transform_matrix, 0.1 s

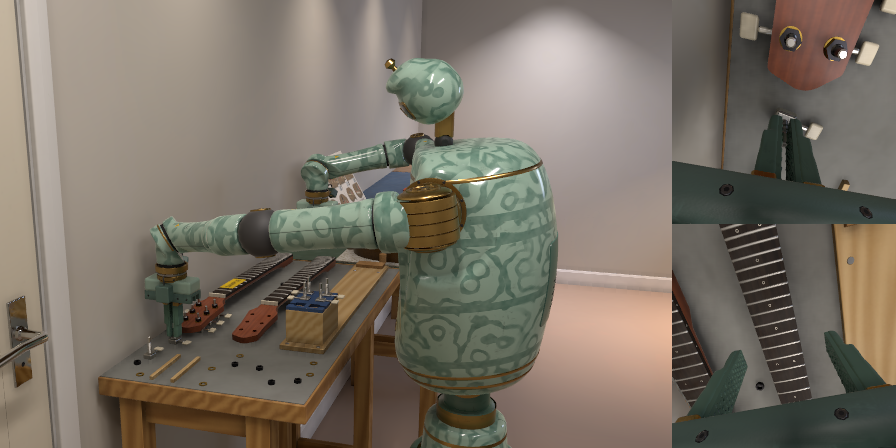R 470 -474 102, -1 0 -100, -100 3 1, 76. L 631 93 29, 0 0 -100, -100 4 0, 6. Base. Camera -90 1447 606, 25 -94 -22, -97 -26 1
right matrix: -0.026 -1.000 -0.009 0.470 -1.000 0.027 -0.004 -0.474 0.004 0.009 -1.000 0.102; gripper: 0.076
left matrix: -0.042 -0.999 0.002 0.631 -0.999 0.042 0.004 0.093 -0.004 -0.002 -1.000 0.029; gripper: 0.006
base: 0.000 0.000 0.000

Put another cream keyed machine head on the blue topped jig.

left matrix: -0.042 -0.999 0.004 0.631 -0.999 0.042 0.004 0.093 -0.004 -0.004 -1.000 0.032; gripper: 0.000
